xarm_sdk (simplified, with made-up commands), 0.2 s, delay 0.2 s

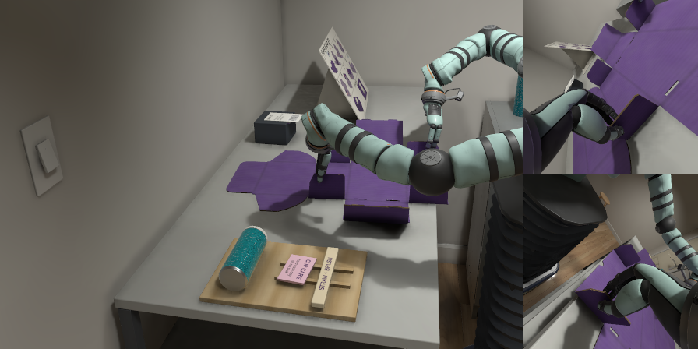R 343 -197 65, 14 1 -99, -4 100 0, 12, tips 13 27 105, 18 52 105, 4 52 106. L 619 42 65, 14 1 -99, -3 100 0, 12, tips 13 -27 104, 17 -52 105, 3 -52 105. Base. Camera 435 1306 666, 23 -88 -42, -97 -23 -5
right.set_servo_cartesian([343.4, -197.2, 64.6, 180.0, 7.9, -177.7])
right.set_gripper_position(130)
right.move_thumb(12.8, 26.9, 104.7)
right.move_index(17.8, 51.8, 105.2)
right.move_middle(3.6, 51.8, 105.6)
left.set_servo_cartesian([619.4, 42.2, 64.7, 179.8, 8.0, -178.1])
left.set_gripper_position(129)
left.move_thumb(12.9, -26.9, 104.4)
left.move_index(17.4, -51.9, 105.0)
left.move_middle(3.3, -51.5, 105.2)
base.move(0.0, 0.0, 0.0)

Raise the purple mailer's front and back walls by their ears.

right.set_servo_cartesian([343.4, -197.3, 64.5, 180.0, 7.9, -177.7])
right.set_gripper_position(0)
right.move_thumb(12.8, 36.3, 104.9)
right.move_index(17.8, 43.7, 105.4)
right.move_middle(3.5, 41.9, 105.9)
left.set_gripper_position(0)
left.move_thumb(12.9, -34.7, 104.5)
left.move_index(17.4, -45.4, 105.1)
left.move_middle(3.2, -43.3, 105.4)
base.move(0.0, 0.1, 0.0)
